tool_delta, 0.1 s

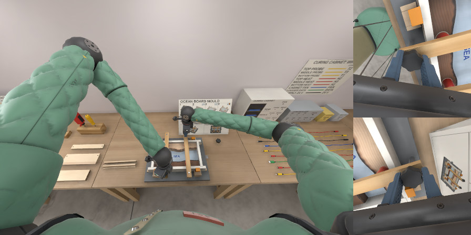R 68 718 525, 0 100 0, 7 0 100, 35. L -67 718 242, 0 100 0, 47 0 88, 32. Base. Head 0 46. Camera 831, 0 72 69, 100 0 0

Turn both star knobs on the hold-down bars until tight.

R499499500500500500510 L499501500500500500514 B500500500 E500499
